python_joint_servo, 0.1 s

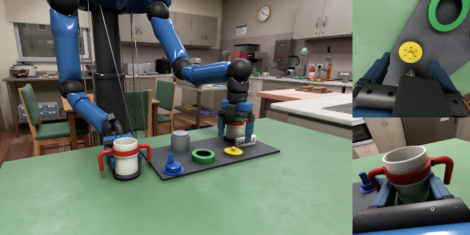R joints -18 -8 82 -107 -25 -68, 564 -153 46, 98 -11 -14, -11 -99 0, 65. L joints 0 36 62 0 -98 -73, 644 210 81, 0 0 -100, -96 -29 0, 90. Torso joints 723. Camera 1127 -340 326, -81 52 -25, 54 84 1
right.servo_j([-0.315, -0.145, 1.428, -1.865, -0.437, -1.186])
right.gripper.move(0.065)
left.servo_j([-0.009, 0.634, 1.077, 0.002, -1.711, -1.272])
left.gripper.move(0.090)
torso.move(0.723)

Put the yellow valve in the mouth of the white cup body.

right.servo_j([-0.315, -0.144, 1.427, -1.866, -0.438, -1.190])
right.gripper.move(0.057)
left.servo_j([-0.011, 0.635, 1.065, -0.007, -1.701, -1.271])
left.gripper.move(0.050)
